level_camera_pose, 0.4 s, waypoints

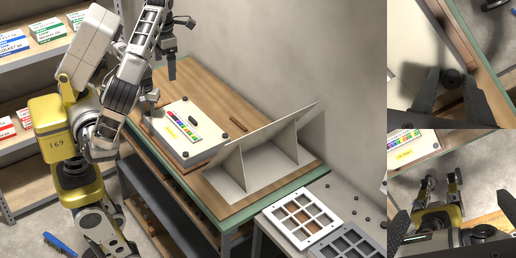R -106 749 1155, 0 100 0, 40 0 -92, 110. L -224 1187 1479, 0 100 0, -97 0 23, 31. Base. Camera 1281, -2 66 76, 100 3 0
R474687539500600500540500408110 L444797620500600500403500523031 B500500500

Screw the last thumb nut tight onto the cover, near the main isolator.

L444797620500600500425500434031
